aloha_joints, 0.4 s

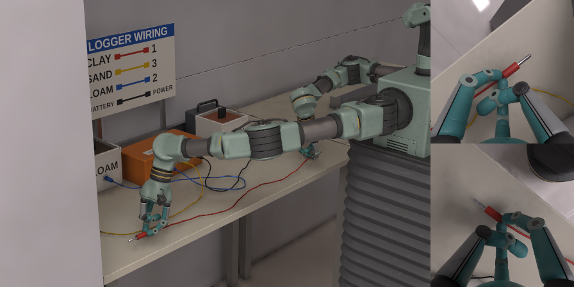R joints 87 3 -100 97 -139 125 137, 424 -6 886, 4 -34 -94, -6 94 -34, 15, tips 0 28 101, 9 3 144, -9 3 144. L joints 87 74 -102 57 -126 83 50, 426 757 884, 2 34 -94, 7 94 34, 14, tips 0 -27 99, 8 -4 145, -9 -4 145. Torso joints 359. Base. Camera -900 1849 1821, 65 -67 -37, -72 -70 0
[1.514, 1.296, -1.781, 0.992, -2.198, 1.448, 0.867, 0.10, 0.000, -0.027, 0.099, 0.008, -0.004, 0.145, -0.009, -0.004, 0.145, 1.518, 0.046, -1.744, 1.701, -2.427, 2.183, 2.399, 0.10, 0.000, 0.028, 0.101, 0.009, 0.003, 0.144, -0.009, 0.003, 0.144, 0.359, 0.000, 0.000, 0.000]

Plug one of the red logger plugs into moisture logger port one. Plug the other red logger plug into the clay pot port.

[1.674, 1.325, -1.801, 1.272, -2.265, 1.515, 0.651, 0.00, 0.000, -0.027, 0.099, 0.000, -0.003, 0.141, -0.001, -0.003, 0.141, 1.657, 0.014, -1.764, 1.697, -2.414, 2.048, 2.069, 0.00, 0.000, 0.028, 0.101, 0.001, 0.002, 0.140, -0.001, 0.003, 0.141, 0.358, 0.000, 0.000, 0.000]
